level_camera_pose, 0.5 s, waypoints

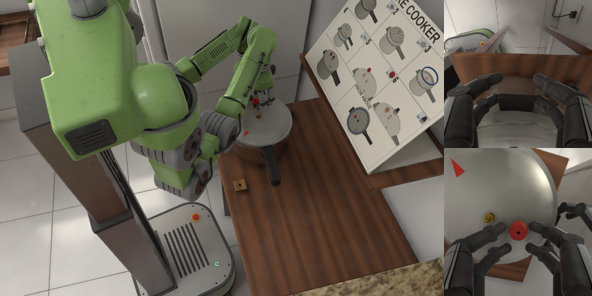R 80 940 849, 0 100 -1, -46 1 89, 31, tips 18 -24 146, 18 23 146, -18 19 144, -18 -18 145. L 50 1010 939, 5 97 -25, 98 0 22, 43, tips 18 30 147, 18 -30 147, -18 -35 147, -18 34 147. Base. Camera 1911, -4 82 57, 100 5 0
R520735462500600499454501589031t500500500i500500500m500500500r500500500 L513752485505597475598500522043t500500500i500500500m500500500r500500500 B500500500

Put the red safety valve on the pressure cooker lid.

R516735464500600500400500491032i500501500m500504502r500496502 Li500500499m500542485r500460486
